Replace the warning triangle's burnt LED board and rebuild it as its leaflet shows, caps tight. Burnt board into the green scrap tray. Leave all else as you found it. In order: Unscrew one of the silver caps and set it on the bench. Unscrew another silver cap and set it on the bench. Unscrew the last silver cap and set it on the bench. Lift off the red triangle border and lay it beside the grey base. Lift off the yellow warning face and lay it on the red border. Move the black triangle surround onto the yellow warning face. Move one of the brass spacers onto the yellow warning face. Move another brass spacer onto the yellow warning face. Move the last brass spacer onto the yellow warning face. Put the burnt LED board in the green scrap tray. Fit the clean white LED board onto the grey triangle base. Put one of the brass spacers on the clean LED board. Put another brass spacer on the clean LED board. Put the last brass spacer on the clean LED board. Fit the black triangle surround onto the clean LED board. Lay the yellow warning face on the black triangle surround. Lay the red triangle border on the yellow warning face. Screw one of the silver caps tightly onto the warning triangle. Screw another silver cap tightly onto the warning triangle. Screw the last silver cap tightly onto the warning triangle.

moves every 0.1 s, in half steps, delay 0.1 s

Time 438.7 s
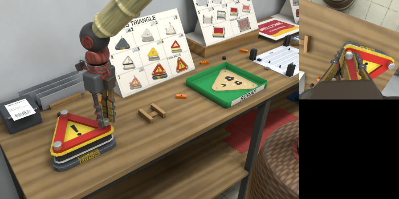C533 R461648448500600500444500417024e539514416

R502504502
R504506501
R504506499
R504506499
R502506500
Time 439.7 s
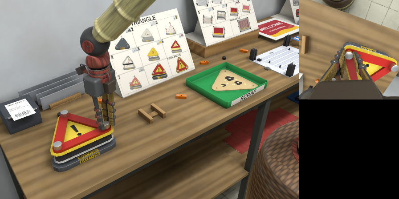C533 R461651448500600500441500419024e538516417

R504496499500614500500
R504496499502614500500
R504496499502616500500
R504496499500616500500
R504496499500616498500
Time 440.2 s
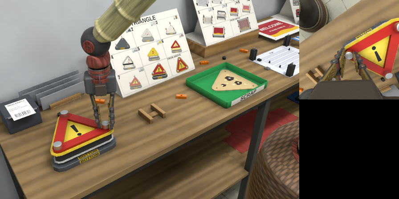C533 R461651448499600500400499508024e538516417

R504496497500616498500
R504496497500616500500
R502496498500616500500
R502496498500616498500
R502496498500616500500
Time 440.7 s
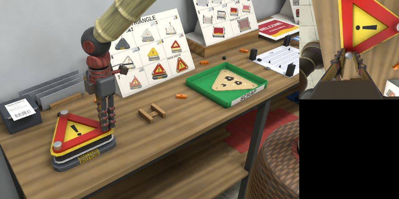C533 R461651448500600501457499590024e538516417

R502496498500616500500
R502496500498616500500
R502496500498616500500
R502496500500616500500
R502496498500616500500
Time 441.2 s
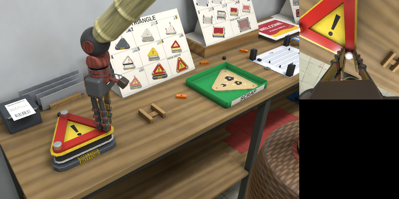C533 R462651448500600500548500588024e538516417

R502496498500616500500
R502496500500616500500
R502496500500614500500
R502496500502614500500
R502496500502616500500
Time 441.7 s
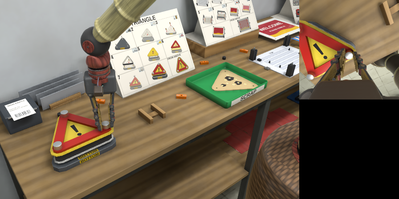C533 R462651448500600499600500492024e538516417

R502496500502616500500
R502496500500616500500
R502496500500616500500
R502496500502616500510
R502496500502616500509
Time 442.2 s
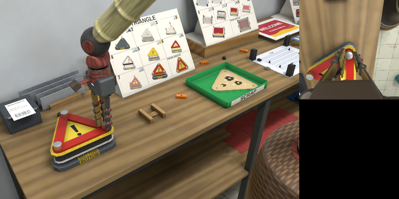C533 R461651448500600500543500410024e538516417

R502496500500600500500
R502496500500522500500
R504496499500438500500
R504496499500394502500
R504496499500384502500
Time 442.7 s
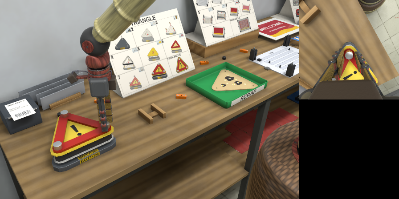C533 R461651448500600500524500403034e538516417

R504496499500384500500
R504498499500384500500
R502498500500384500500
R502496500498384500500
R502494500498384500500
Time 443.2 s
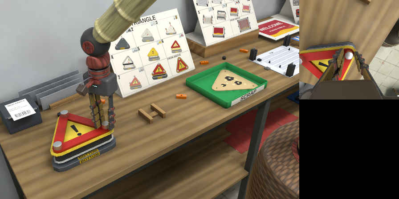C533 R461651448500600500596500472033e538516417

R504496501500386502500
R504496499500386502500
R504496499500384500500
R502496500500384500500
R502498500500384500500
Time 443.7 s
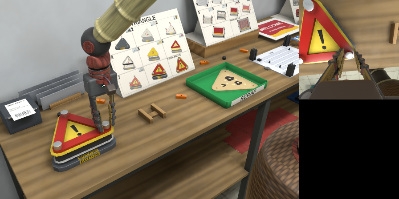C533 R461651448500600500572500569033e538516417

R502496500498384500500
R502496500498384500500
R502496500500384502500
R504496499500384502500
R504496499500386500500
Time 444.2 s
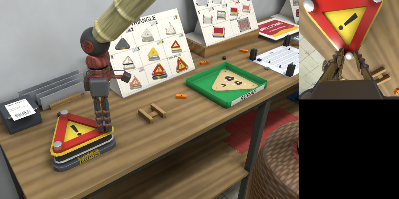C533 R461651448500600500476500597033e538516417

R504496499500386500500
R502496500500384500500
R502496500500384502500
R502496500498384502500
R504496499498384500500
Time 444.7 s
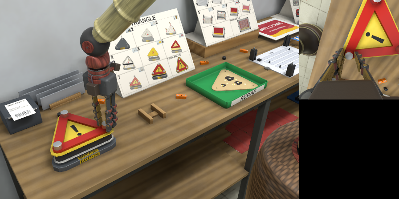C533 R461651448500600500404500528033e538516417

R502496500500384500500
R502496500500384502484
R504496499500386502500
R504496499500394500500
R504496499500430500500
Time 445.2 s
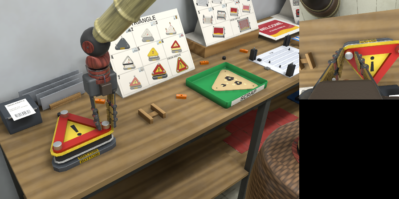C533 R461651448500600500421500439033e538516417

R502496500
hold
hold
hold
hold
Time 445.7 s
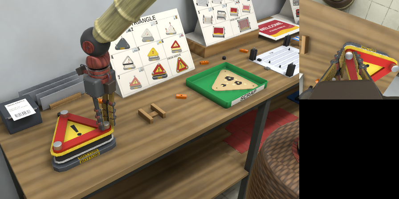C533 R461651448500600500443500418024e538516417

R502496500500546500504
R502496500500592500500
R502496500500614500500
R502496500500616500500
R502496500500616500500
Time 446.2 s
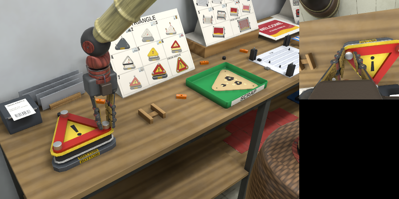C533 R461651448500600500406500467024e538516417

R504496499500616498500
R504496499500616498500
R504496499500616498500
R504496499500614498500
R504496499500614498500
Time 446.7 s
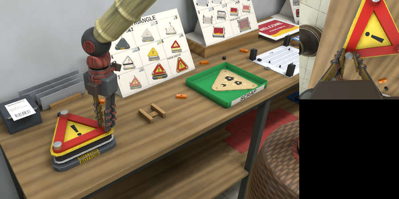C533 R461651448499600500424499565024e538516417

R504496499500616498500
R504496499500616498500
R502496498500616498500
R502496498500616498500
R502496498498616500500
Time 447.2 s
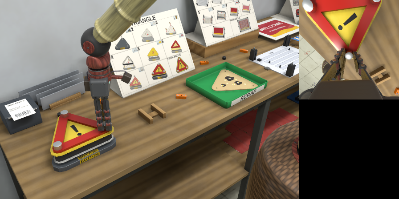C533 R461651448500600501518499598024e538516417

R502496500500616502500
R502496500500616500500
R502496500500616500500
R502496500500616502500
R502496500500616502500
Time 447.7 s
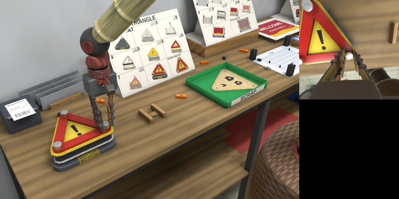C533 R461651448501600500594499533024e538516417

R502496500500616500500
R502496500500616500500
R502496500502616500500
R502496500502616500500
R502496500502616500500
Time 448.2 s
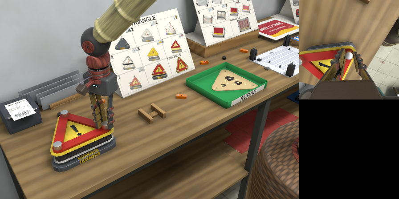C533 R461651448500600500576500435024e537516417

R502496500502616500510
R502496500502614500509
R502496500502600500500
R502496500500524502500
R502496500500438502500
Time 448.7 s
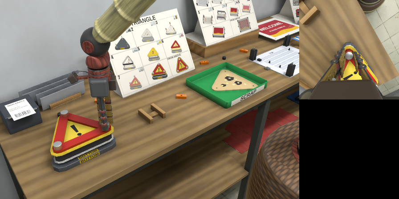C533 R461651448500600499492499400026e538516417

R504496499500392500500
R504496499500384500500
R504496499500384502500
R504498499500384502500
R504496499500384500500
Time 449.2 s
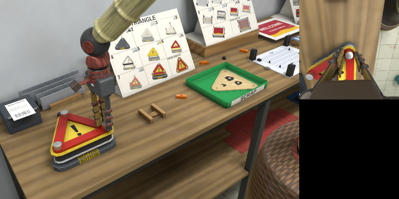C533 R461651448500600500569500428033e538516417

R502496500500384500500
R502496500500384500500
R504496499498386500500
R504496499498386500500
R502496502500384502500
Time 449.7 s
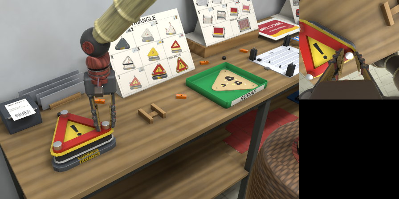C533 R461651448500600500594500534033e538516417

R502496500500384502500
R502496500500384500500
R502496500500384500500
R502498500500384500500
R504496499500384500500
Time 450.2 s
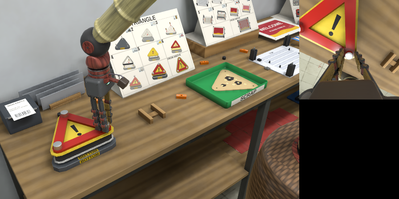C533 R461651448500600500517500598033e538516417

R504496499500386500500
R504496499498386502500
R502496500498384502484
R502496500500384500500
R502496500500392500500
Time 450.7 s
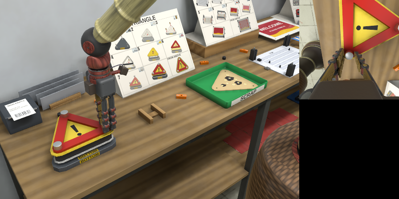C533 R461651448500600500423500564033e538516417

R504496499500430500500
hold
R504496499
hold
hold
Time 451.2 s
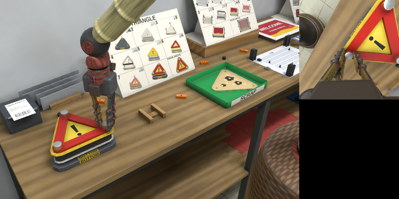C533 R461651448500600500404500528024e538516417

hold
R502496500500546500504
R502496500500592500500
R502496500500614500500
R502496500502616500500
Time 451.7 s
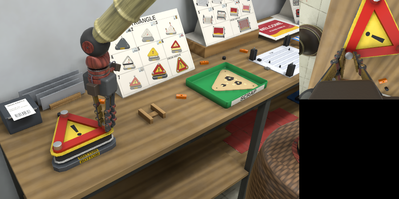C533 R461652448500600500424501565024e538516417

R502496500502616500500
R502496500502616500500
R502496500502616500500
R502496500502616500500
R502496500502616500500
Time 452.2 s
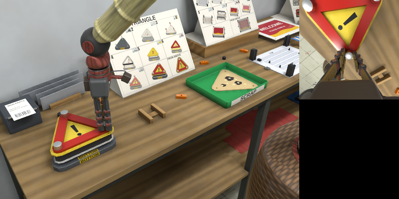C533 R461652448500600499519501598024e538517417

R502496500502616500500
R502496500502614500500
R502496500502614500500
R502496500502616498500
R502496500502616498500
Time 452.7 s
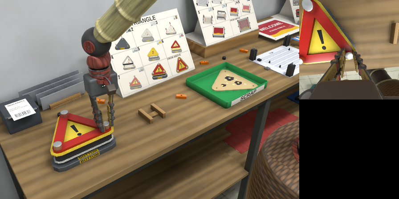C533 R461652448499600499594501533024e538516417

R502496500502616498500
R502496500502616498500
R502496500500616498500
R502496500500616498500
R502496500500616498500
